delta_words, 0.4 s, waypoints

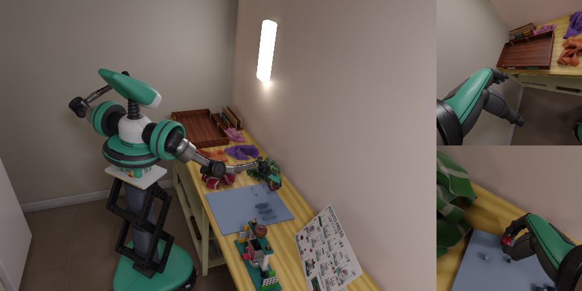R 397 1195 1479, 0 100 0, 100 0 6, 15, tips 15 30 124, 24 60 125, 6 61 124, -9 40 59, -21 40 54. L -469 794 1835, 0 100 0, -50 0 -87, 96, tips 15 12 123, 21 -106 124, 4 -106 125, -13 -107 122, -28 -104 102. Base. Camera 2044, 2 52 86, 100 -4 0

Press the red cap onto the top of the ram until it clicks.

R left 1 up 49 near 5 tipaway 0 close 15t504529488i497484494m500487494r500501497l500501498 L right 0 tipaway 0 B500500500
